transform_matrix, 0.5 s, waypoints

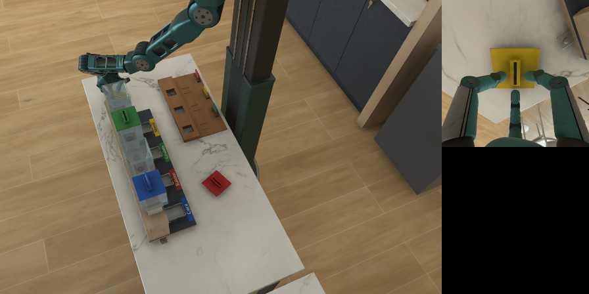R 414 -280 37, 1 0 -100, 93 37 1, 38, tips 0 -27 152, 24 14 152, -24 14 153. Base. Camera 481 933 1347, -27 -49 -83, -92 40 6
matrix: -0.369 0.930 0.005 0.414 0.930 0.369 0.000 -0.280 -0.002 0.005 -1.000 0.037; gripper: 0.038; thumb: 0.000 -0.027 0.152; index: 0.024 0.014 0.152; middle: -0.024 0.014 0.153
base: 0.000 0.000 0.000

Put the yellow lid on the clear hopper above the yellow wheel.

matrix: -0.369 0.930 0.006 0.414 0.930 0.369 0.000 -0.280 -0.003 0.006 -1.000 0.029; thumb: 0.000 -0.027 0.153; index: 0.023 0.014 0.153; middle: -0.024 0.013 0.153
